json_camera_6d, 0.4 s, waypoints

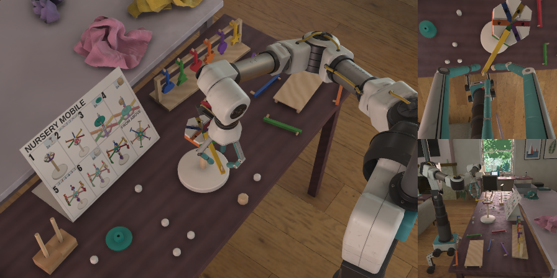R 33 53 1633, -5 49 87, 94 -28 21, 40, tips 0 -26 199, 23 13 199, -23 13 199. Base. Camera 1574, -1 -61 -79
{"arm": {"position": [0.033, 0.053, 1.633], "rotation": [-0.349, -0.827, 0.441, 0.936, -0.284, 0.208], "gripper": 0.040, "thumb": [0.000, -0.026, 0.199], "index": [0.023, 0.013, 0.199], "middle": [-0.023, 0.013, 0.199]}, "base": [0.000, 0.000, 0.000]}

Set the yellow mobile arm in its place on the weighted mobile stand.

{"arm": {"position": [0.034, 0.070, 1.664], "rotation": [-0.374, -0.813, 0.447, 0.927, -0.306, 0.219], "gripper": 0.040, "thumb": [0.000, -0.026, 0.199], "index": [0.023, 0.013, 0.199], "middle": [-0.023, 0.013, 0.199]}, "base": [0.000, 0.000, 0.000]}
